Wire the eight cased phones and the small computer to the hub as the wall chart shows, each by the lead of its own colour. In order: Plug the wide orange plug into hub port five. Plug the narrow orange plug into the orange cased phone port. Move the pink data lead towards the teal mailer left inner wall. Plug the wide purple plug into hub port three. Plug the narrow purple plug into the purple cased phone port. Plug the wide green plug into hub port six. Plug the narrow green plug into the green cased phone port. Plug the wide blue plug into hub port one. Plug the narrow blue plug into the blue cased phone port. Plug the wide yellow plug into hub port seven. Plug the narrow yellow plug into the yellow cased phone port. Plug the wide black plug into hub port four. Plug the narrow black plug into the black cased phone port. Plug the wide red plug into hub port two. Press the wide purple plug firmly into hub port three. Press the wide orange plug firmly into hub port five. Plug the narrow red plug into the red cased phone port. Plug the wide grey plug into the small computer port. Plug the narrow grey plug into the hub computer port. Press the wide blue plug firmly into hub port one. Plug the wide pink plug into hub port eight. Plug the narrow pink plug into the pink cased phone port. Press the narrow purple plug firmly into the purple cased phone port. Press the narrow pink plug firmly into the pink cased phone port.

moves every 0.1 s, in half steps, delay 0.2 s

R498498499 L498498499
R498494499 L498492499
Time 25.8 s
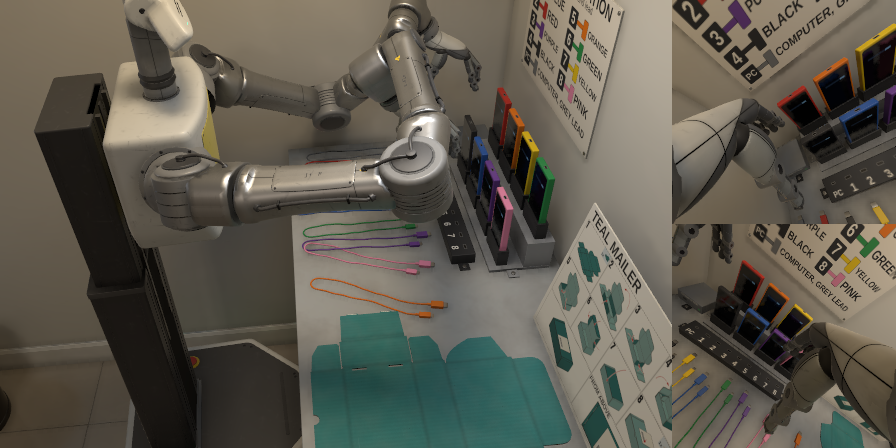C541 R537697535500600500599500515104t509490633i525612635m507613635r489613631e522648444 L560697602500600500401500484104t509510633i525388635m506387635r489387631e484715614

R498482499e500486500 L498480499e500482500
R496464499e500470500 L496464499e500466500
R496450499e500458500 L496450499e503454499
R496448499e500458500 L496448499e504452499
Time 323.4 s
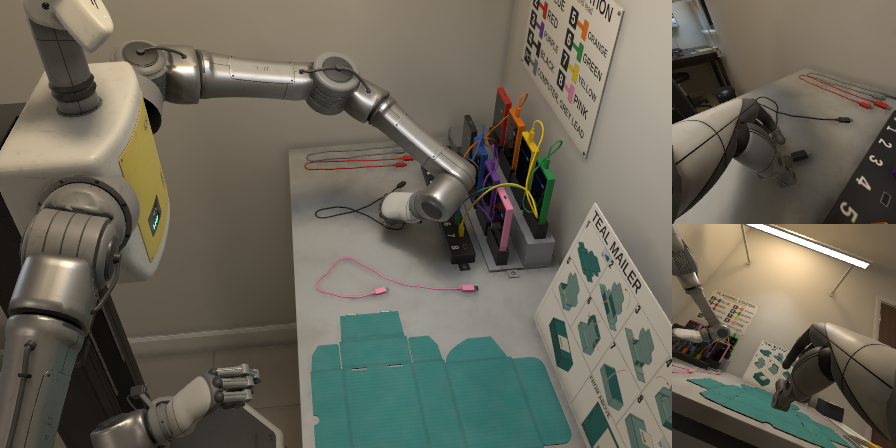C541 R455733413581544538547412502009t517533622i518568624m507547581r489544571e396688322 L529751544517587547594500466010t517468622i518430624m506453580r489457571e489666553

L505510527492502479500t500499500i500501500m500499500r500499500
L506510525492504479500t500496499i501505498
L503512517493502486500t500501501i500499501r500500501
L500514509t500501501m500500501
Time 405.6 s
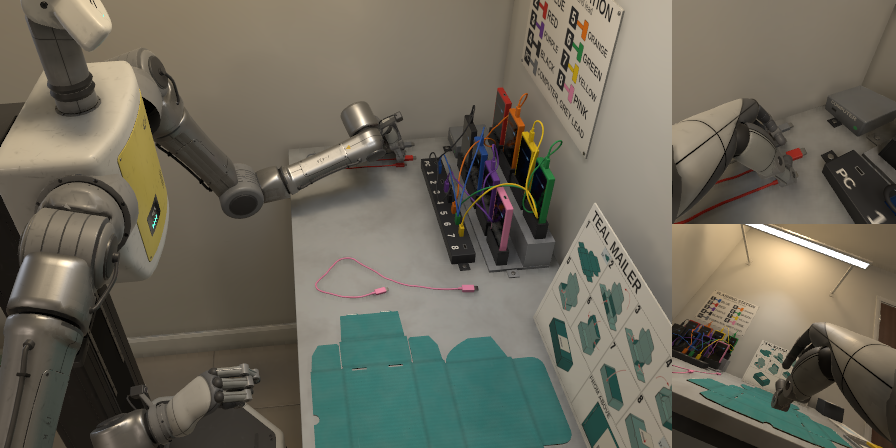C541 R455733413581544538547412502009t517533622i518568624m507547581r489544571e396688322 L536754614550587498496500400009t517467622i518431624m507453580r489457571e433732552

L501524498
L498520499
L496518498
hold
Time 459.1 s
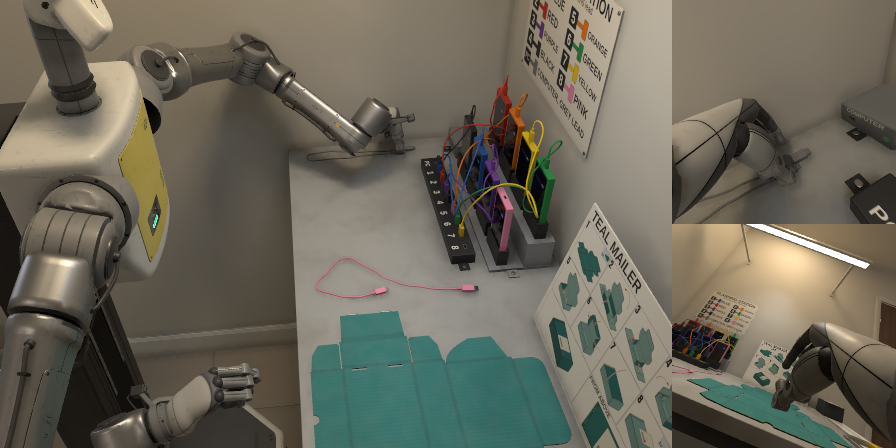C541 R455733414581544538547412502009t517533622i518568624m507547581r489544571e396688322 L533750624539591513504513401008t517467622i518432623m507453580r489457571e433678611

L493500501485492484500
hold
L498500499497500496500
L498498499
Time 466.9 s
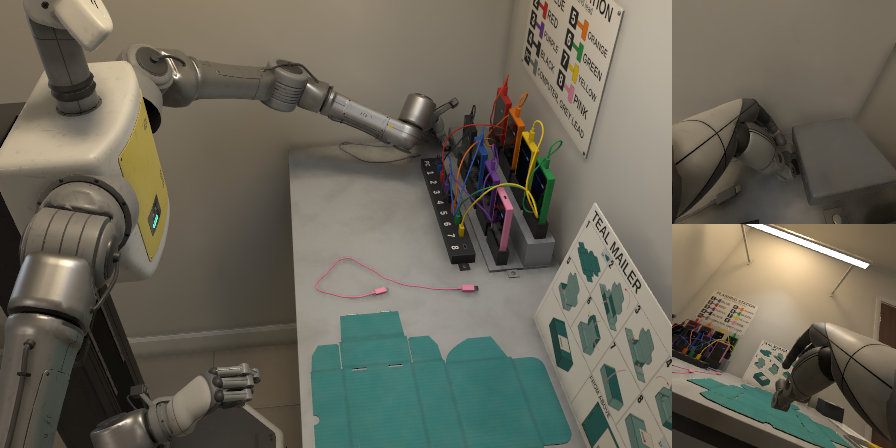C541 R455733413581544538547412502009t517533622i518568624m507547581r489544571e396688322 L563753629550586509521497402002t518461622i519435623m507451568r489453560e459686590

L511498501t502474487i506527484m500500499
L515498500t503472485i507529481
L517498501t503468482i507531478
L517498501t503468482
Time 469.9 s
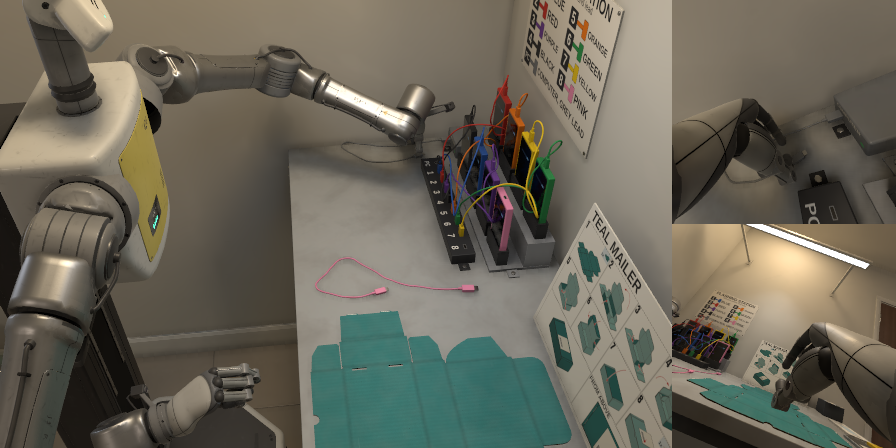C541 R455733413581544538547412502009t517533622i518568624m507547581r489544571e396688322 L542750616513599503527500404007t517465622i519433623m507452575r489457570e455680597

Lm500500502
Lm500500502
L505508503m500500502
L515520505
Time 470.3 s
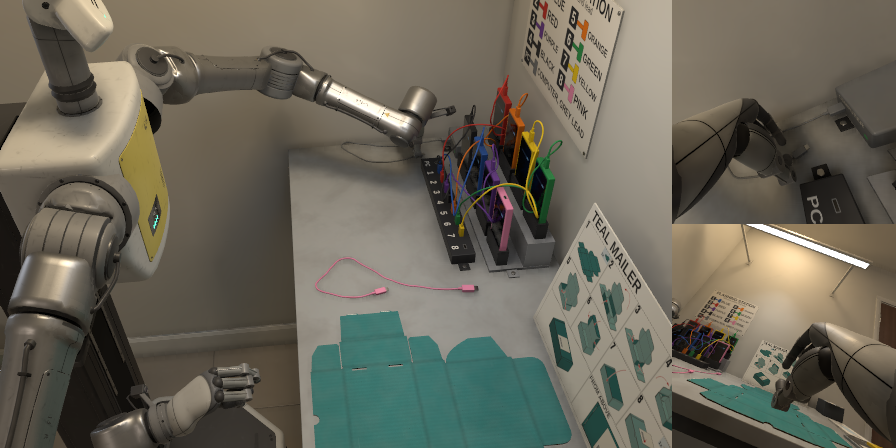C541 R455733414581544538547412502009t517533622i518568624m507547581r489544571e396688322 L541751616510599503528500404007t517465622i519433623m507452578r489457571e456680596

L516526503500502500500m500501501e523508475
L510524502m500501501
L502524501
L497524501
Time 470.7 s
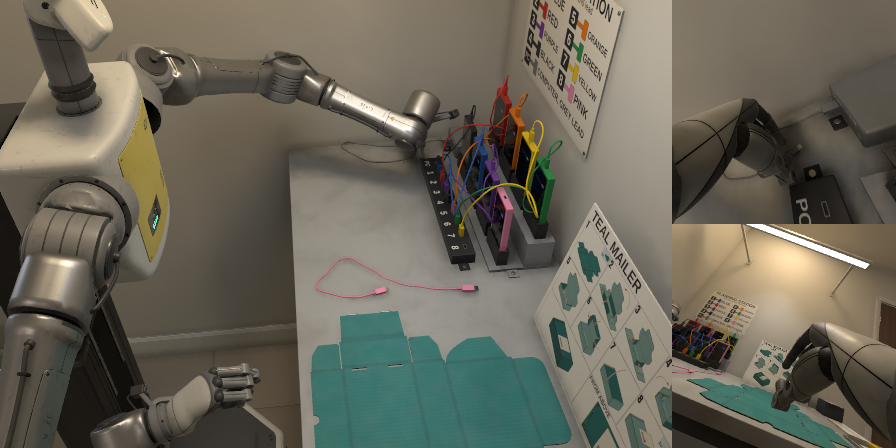C541 R455733413581544538547412502009t517533622i518568624m507547581r489544571e396688322 L544756616510600502527500404007t517466622i519433623m507453580r489457571e459682592

L498520499
hold
Lt500499500i500500501
Lt501493498i501507498m500500498r500500498
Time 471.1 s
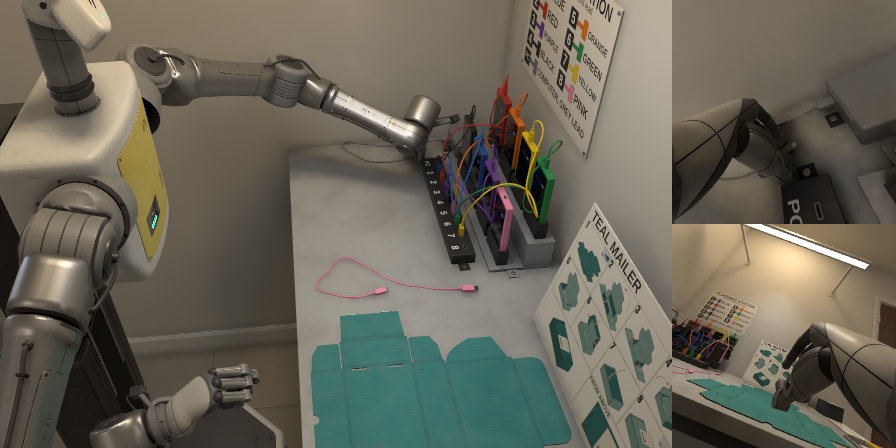C541 R455733413581544538547412502009t517533622i518568624m507547581r489544571e396688322 L544758617510599503527500404006t517466621i519434622m507453580r489457571e460683591

Lt501486496i502513495m500500496r500500497
Lt502476491i504521489r500500497
Lt503469486i505525483m500500497r500500497
Lt503470487i505525484m500500497r500500497
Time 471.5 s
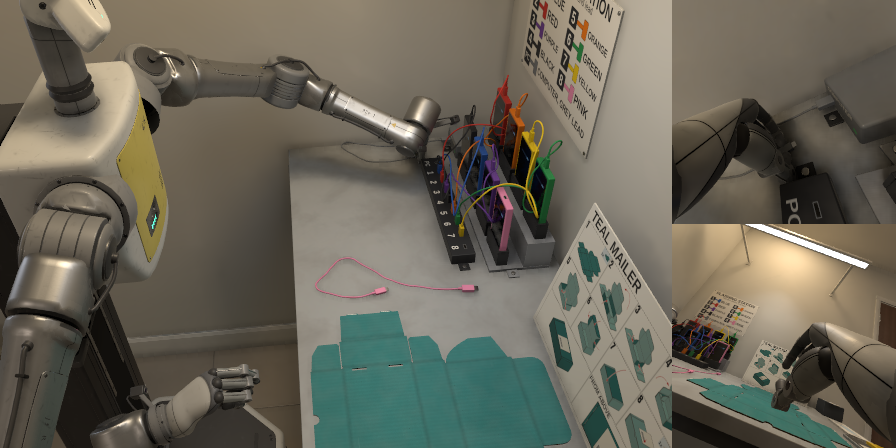C541 R455733413581544538547412502009t517533622i518568624m507547581r489544571e396688322 L544758616510599503527500404001t518462619i520438620m507453578r489457569e460684590

Lt503470487m500500497r500500497
L496502503t503470486m500500497r500499497
L496488503t503470486m500500497r500499497
L496472503t503470485i505525484m500500497r500499497
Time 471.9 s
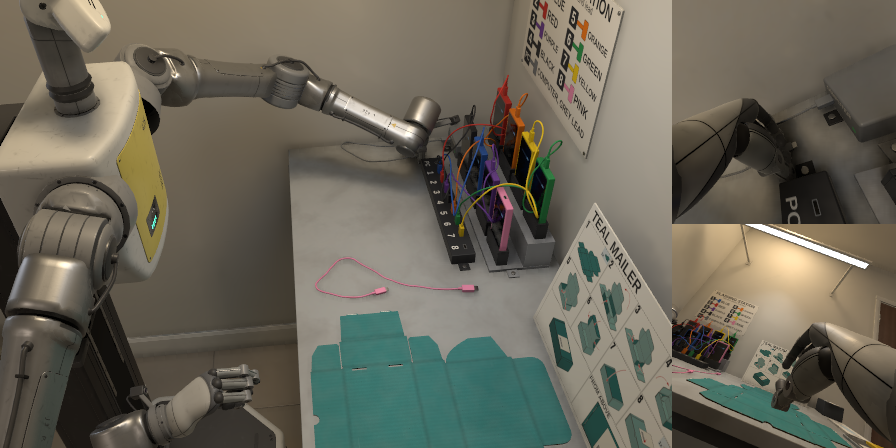C541 R455733413581544538547412502009t517533622i518568624m507547581r489544571e396688322 L544758616511599502527499404000t518461620i520439620m507453574r489456565e460683591

L496456500t503471485i505525483m500500497r500499497
L496462500t504470482i505523484m500499497
Lt503475486i504518489r500499498
Lt502480489i503514492m500499497r500499498
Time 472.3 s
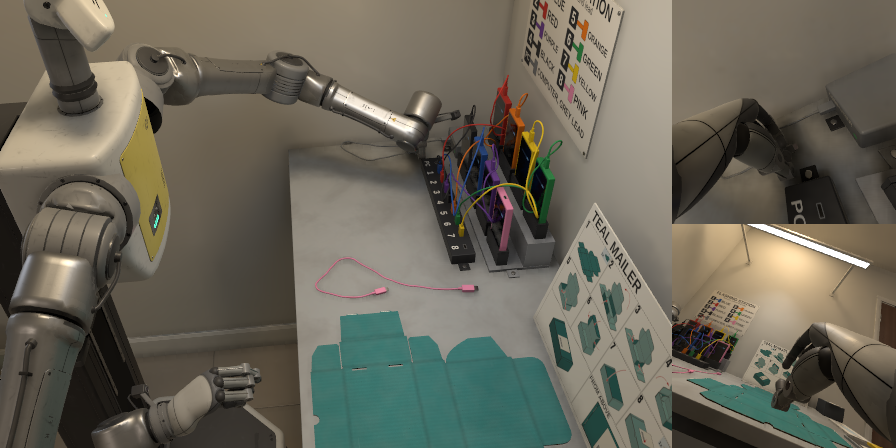C541 R455733414581544538547412502009t517533622i518568624m507547581r489544571e396688322 L544752617510599503527500404000t518460622i520441620m507453570r489455561e458681594

Lt501485492i502509496
Lt501487493i501507497m500499498r500498499
Lt501487493m500499500r500499500
Lt501487493i501507497
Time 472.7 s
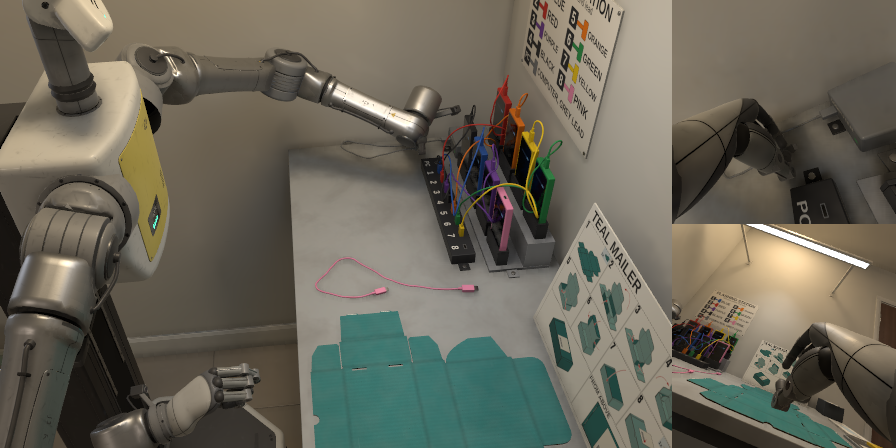C541 R455733413581544538547412502009t517533622i518568624m507547581r489544571e396688322 L544752616510599502527500404000t518461622i520441620m507452567r489454559e459680593

L496496500t501487493m500500501
Lt501487493
Lt501487493r500500501
Lt501487493
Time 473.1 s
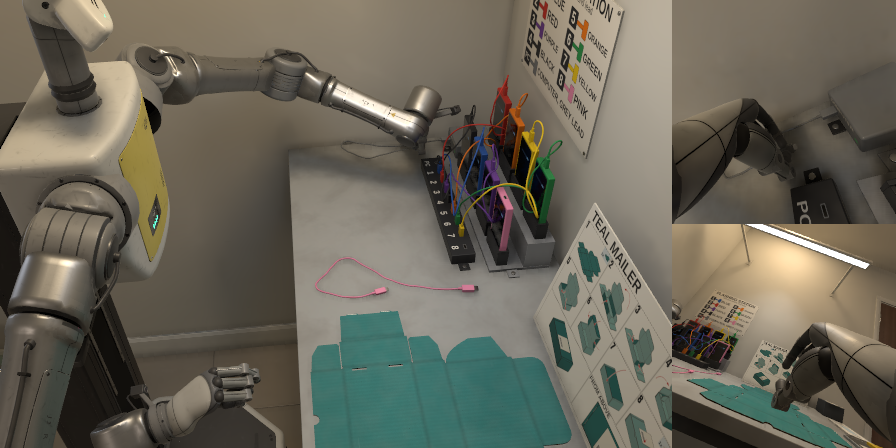C541 R455733413581544538547412502009t517533622i518568624m507547581r489544571e396688322 L544751617510599502527500404000t518461622i520440620m507451567r489453559e458680594

Lt501487493
L490502498502500496500t501487494
L460510492506502483500t501487494i501506498e450504541
L442518488507504475500t501487494
L455520492504504482500t501484492i501509496
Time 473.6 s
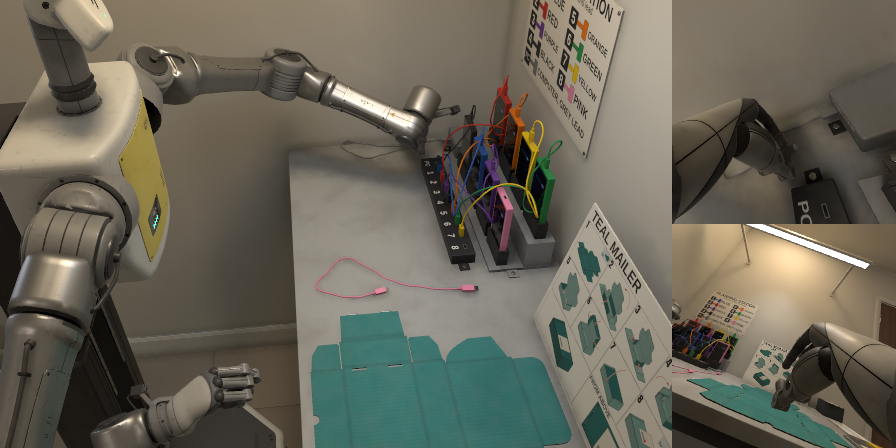C541 R455733413581544538547412502009t517533622i518568624m507547581r489544571e396688322 L543752616512599504527500404000t518461622i520440620m507451567r489453560e454681597

L482518496t501481490i502512494
L499514497t502479489i503514493
L501510498t501484491i502509496r500500499
Lt501487493i501506498
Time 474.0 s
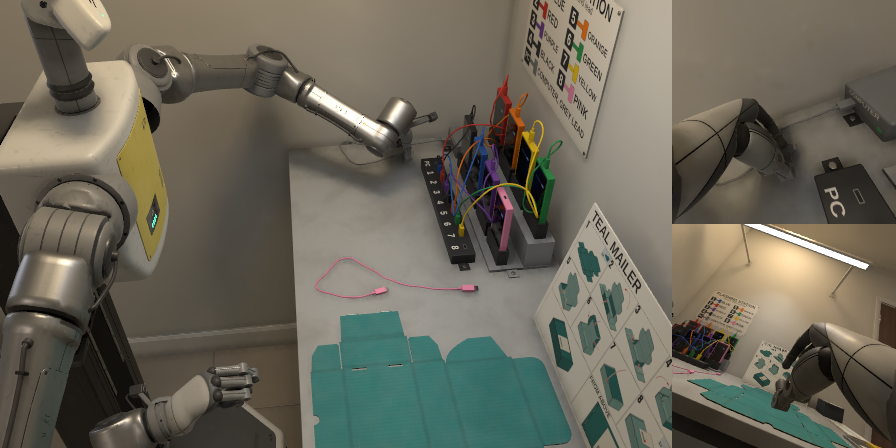C541 R455733414581544538547412502009t517533622i518568624m507547581r489544571e395688322 L536755615523597506524500403000t518461622i520440620m507451567r489453560e447682602

L496498500498500499500t501487493
Lt501487493
Lt501487493r500500501
Lt501491496i501504499
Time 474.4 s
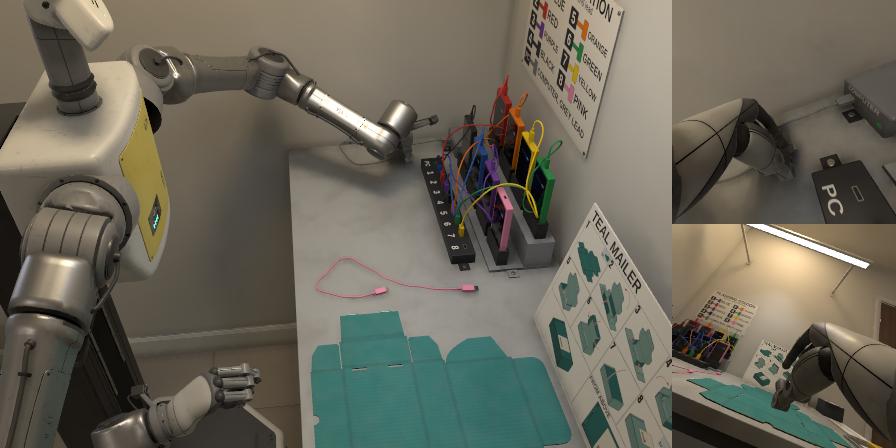C541 R455733413581544538547412502009t517533622i518568624m507547581r489544571e396688322 L536757615523597506525500403000t518461622i520440621m507451567r489453559e447683601

Lt500498499i500501500r500501500
Lt500501500i500499500r500500499
hold
Lt500501500i500499500
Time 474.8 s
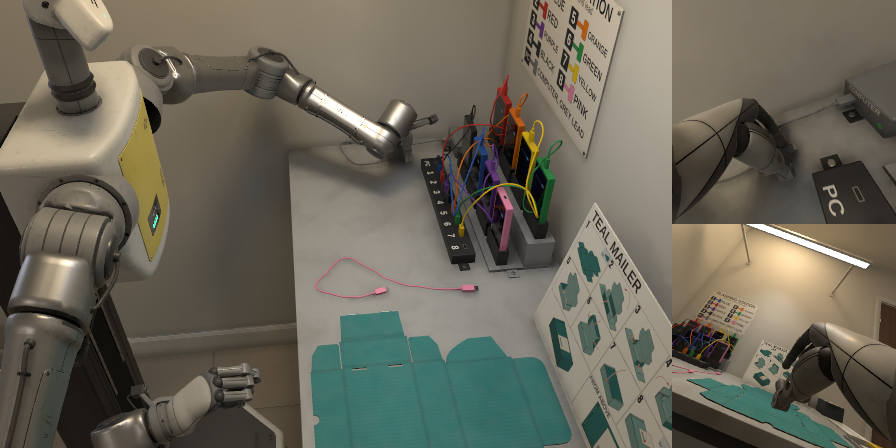C541 R455733413581544538547412502009t517533622i518568624m507547581r489544571e396688322 L536757615523597505525500403000t518461622i520440621m507451567r489453560e447683602

Lt500501500i500499500
Lt499503500i499497500
hold
hold
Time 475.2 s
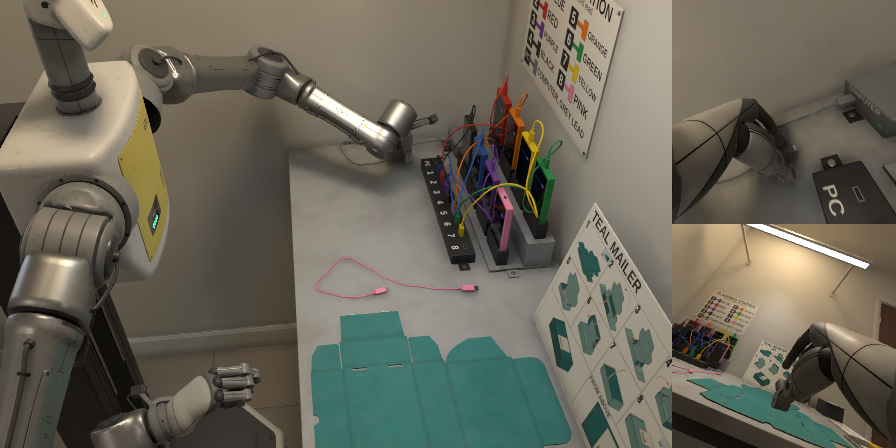C541 R455733413581544538547412502009t517533622i518568624m507547581r489544571e396688322 L536757615523597505525499403001t518462622i520438621m507451567r489453559e447683602

Lt500502500i500498501m500501504r500502504
Li500497502m500501506r500503507
Lm500501506r500503508
Lt500501501i499497502m500500507r500502507
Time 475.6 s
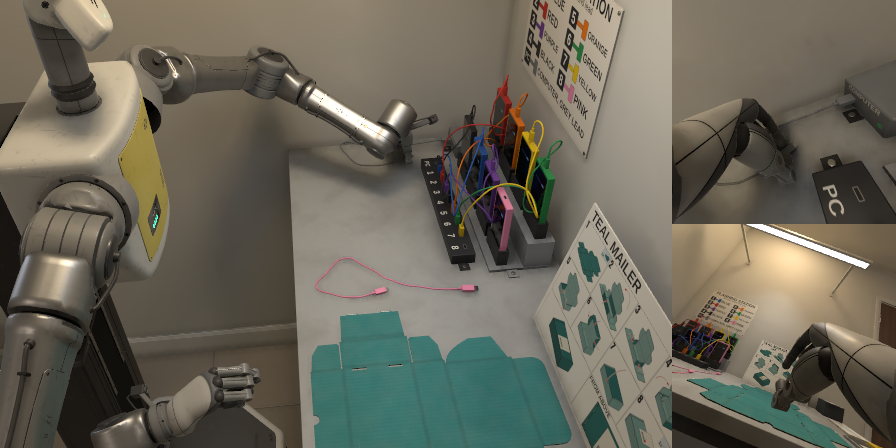C541 R455733414581544538547412502009t517533622i518568624m507547581r489544571e396688322 L536757615523597505525500403006t517465622i519435621m507452569r489454561e447683602

Lm500500506r500501505
Lm499500506
Lm499500502r500500502
L498490499m500500502
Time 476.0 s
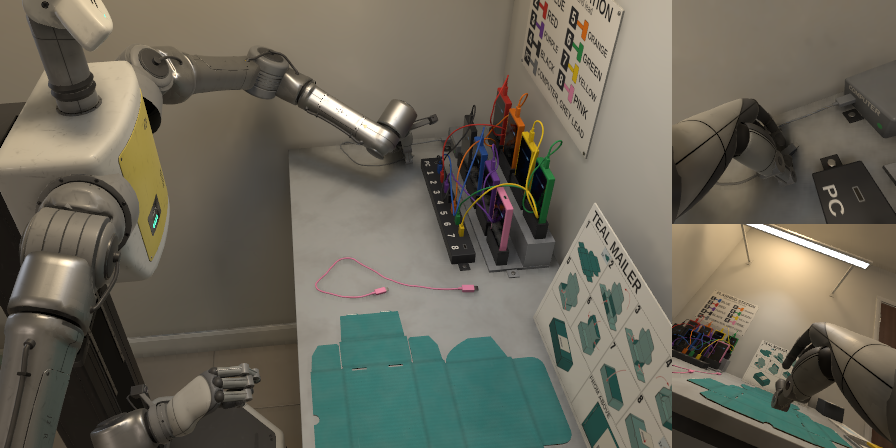C541 R455733414581544538547412502009t517533622i518568624m507547581r489544571e396688322 L536757615523597505525500403008t517467622i518432624m507453578r489457570e447683602

L498478499m500500501
L490468498
L478466494
L480476495
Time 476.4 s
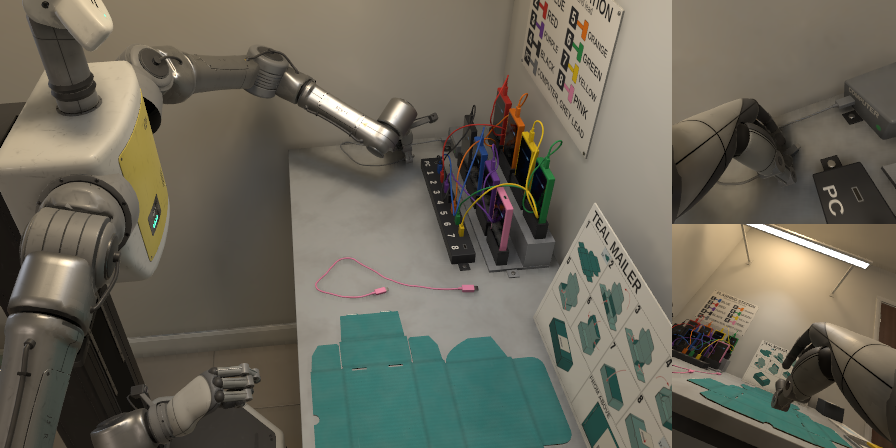C541 R455733414581544538547412502009t517533622i518568624m507547581r489544571e396688322 L536754615523597505525500403008t517467623i518432624m507453580r489457571e446681603

L490488498
hold
hold
hold
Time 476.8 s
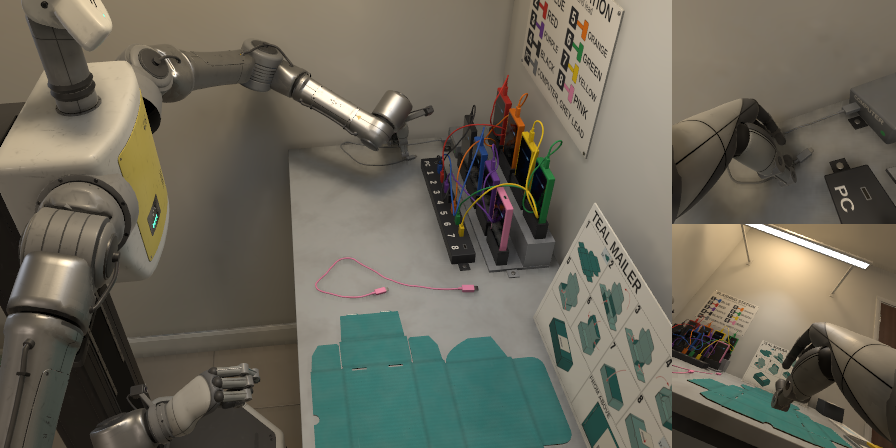C541 R455733414581544538547412502009t517533622i518568624m507547581r489544571e396688322 L533750614523597505525500403008t517467623i518432624m507453580r489457571e444680605

hold
hold
L497498501
hold
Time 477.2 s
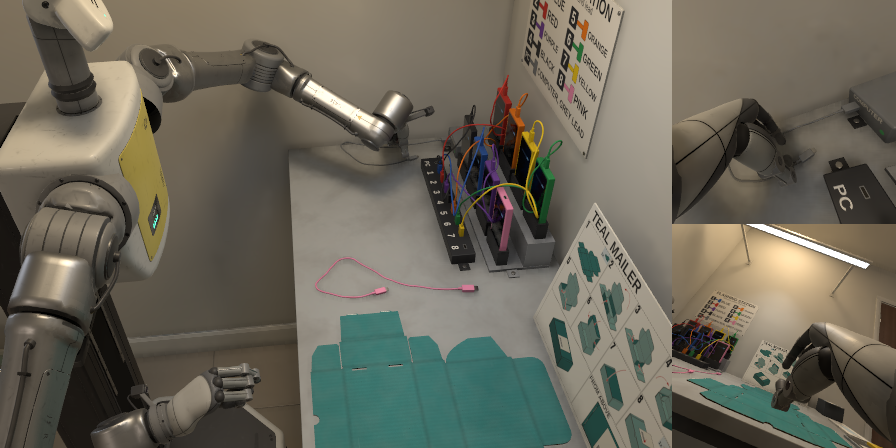C541 R455733414581544538547412502009t517533622i518568624m507547581r489544571e396688322 L533750614523597505525499403008t517467623i518432624m507453580r489457571e444680605

hold
hold
hold
hold
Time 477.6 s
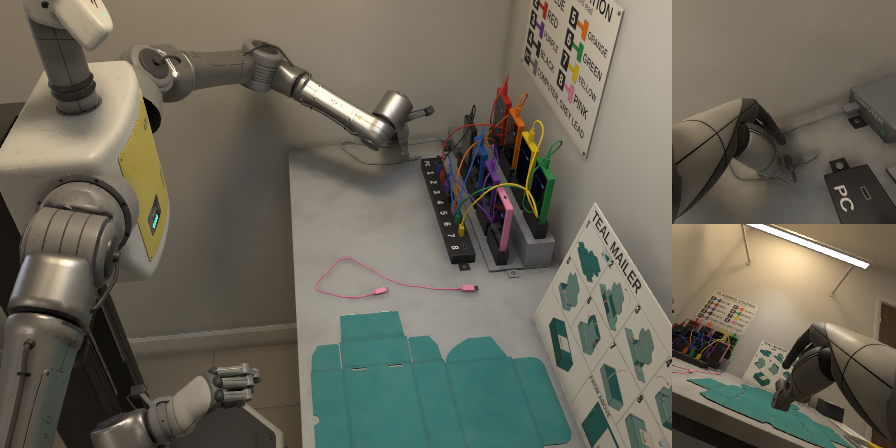C541 R455733414581544538547412502009t517533622i518568624m507547581r489544571e396688322 L533750614523597505525499403008t517467623i518432624m507453580r489457571e444680605

hold
hold
hold
hold
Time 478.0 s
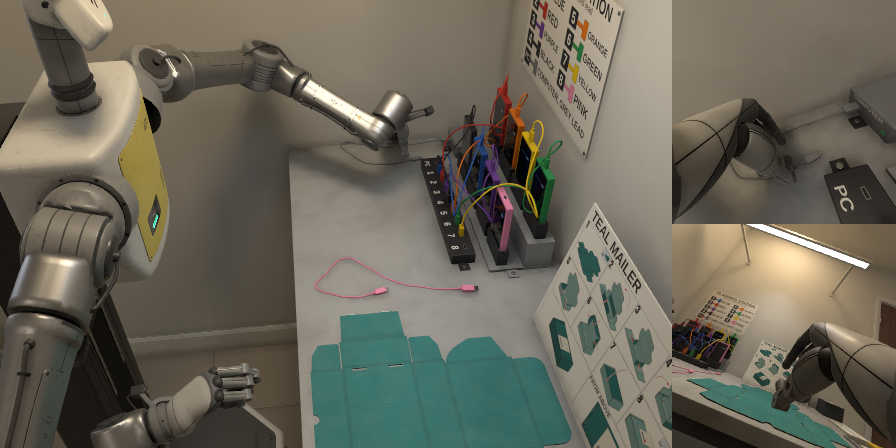C541 R455733414581544538547412502009t517533622i518568624m507547581r489544571e396688322 L533750614523597505525500403008t517467623i518432624m507453580r489457571e444680605

hold
hold
hold
hold
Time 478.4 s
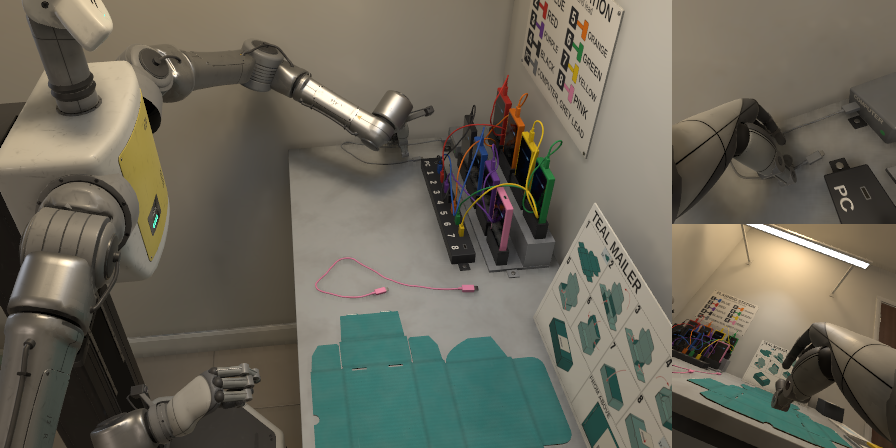C541 R455733414581544538547412502009t517533622i518568624m507547581r489544571e396688322 L533750614523597505525500403008t517467623i518432624m507453580r489457571e444680605

hold
hold
hold
L499500497501502503500
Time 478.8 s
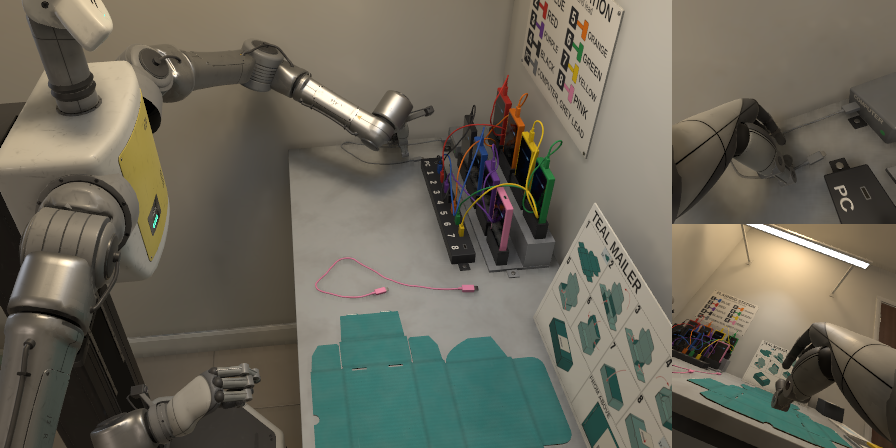C541 R455733414581544538547412502009t517533622i518568624m507547581r489544571e396688322 L533750614523597505525500403008t517467623i518432624m507453580r489457571e444680605

L510506493499508511500
L523512489496512518500
L529514485496516522500
L526516486496516522500
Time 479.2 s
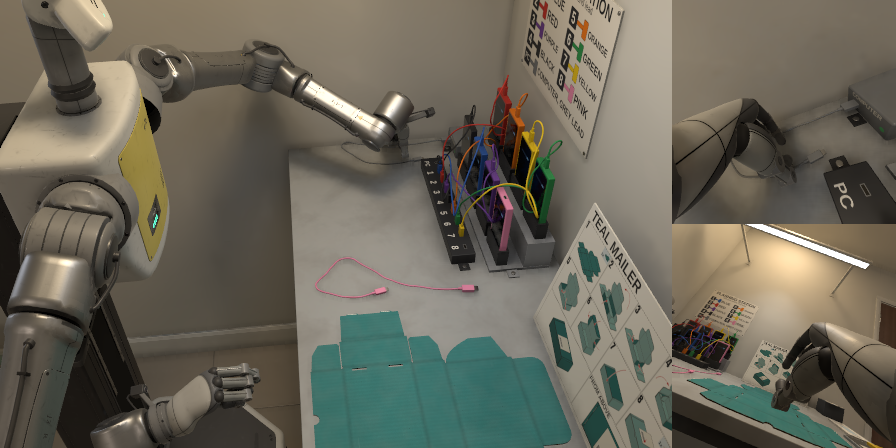C541 R455733414581544538547412502009t517533622i518568624m507547581r489544571e396688322 L534751613518598504521500402008t517467623i518432624m507453580r489457571e448680602

L518518491498510514500
L508520497
L500526500e510508487
L497526501
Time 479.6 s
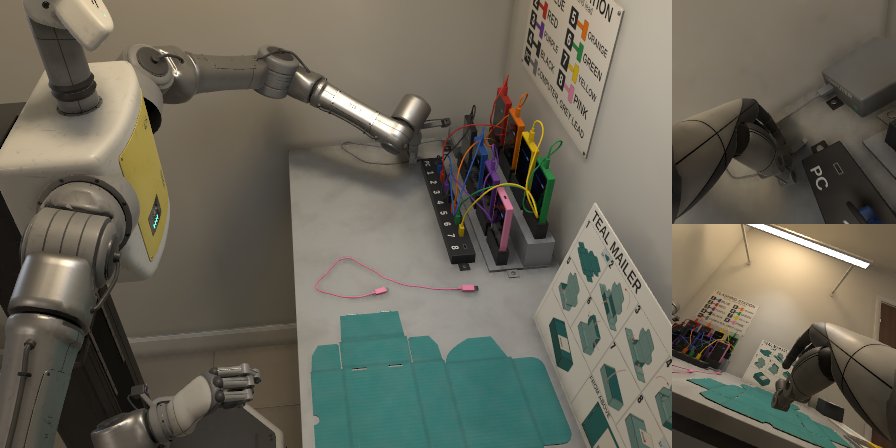C541 R455733413581544538547412502009t517533622i518568624m507547581r489544571e396688322 L539756611505600500512500401008t517467623i518432624m507453580r489457571e454682596

L498520499
hold
Lt500501501
Lt500497500i500502500
